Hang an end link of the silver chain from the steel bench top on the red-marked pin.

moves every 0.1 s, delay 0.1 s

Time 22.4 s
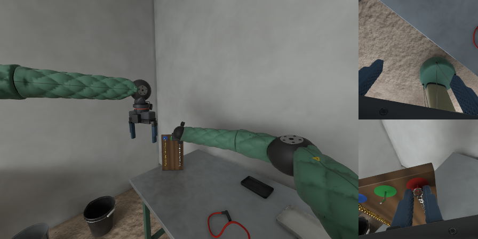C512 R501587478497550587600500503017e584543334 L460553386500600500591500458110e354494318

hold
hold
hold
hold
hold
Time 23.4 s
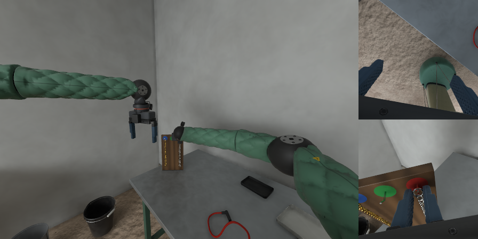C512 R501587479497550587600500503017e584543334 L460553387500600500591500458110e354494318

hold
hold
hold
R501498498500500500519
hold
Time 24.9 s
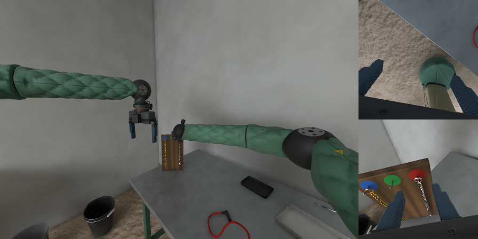C511 R501578464497550587600500503049e595534329 L460553386500600500591500458110e354494318

R501484474
R501490483
R500493489
hold
hold
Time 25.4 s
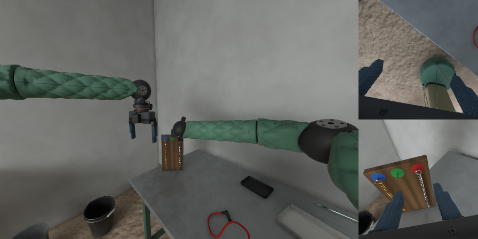C511 R501574456497550587600500503049e599530327 L460553387500600500591500458110e354494318

R501498498
hold
R501498498
hold
hold
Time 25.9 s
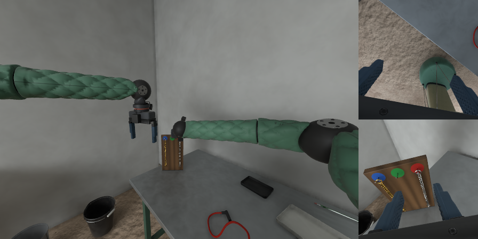C511 R501574456497550587600500503049e600530327 L460553387500600500591500458110e354494318

hold
hold
hold
hold
hold
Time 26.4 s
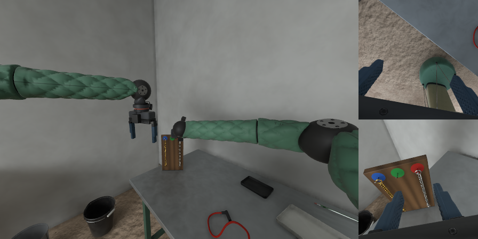C511 R501574456497550587600500503049e600530327 L460553387500600500591500458110e354494318

hold
hold
hold
hold
hold
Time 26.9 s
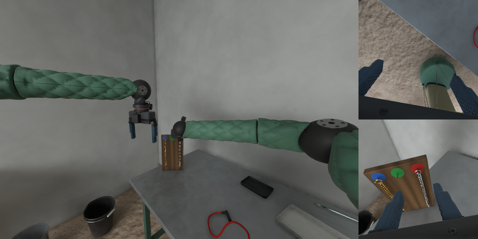C511 R501574456497550587600500503049e600530327 L460553387500600500591500458110e354494318

hold
hold
hold
hold
hold
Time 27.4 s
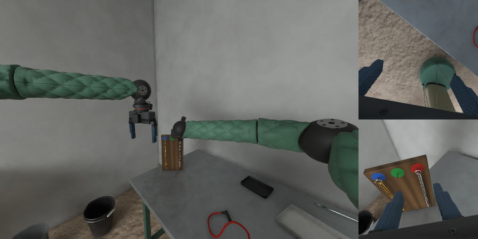C511 R501574456497550587600500503049e600530327 L460553387500600500591500458110e354494318

done
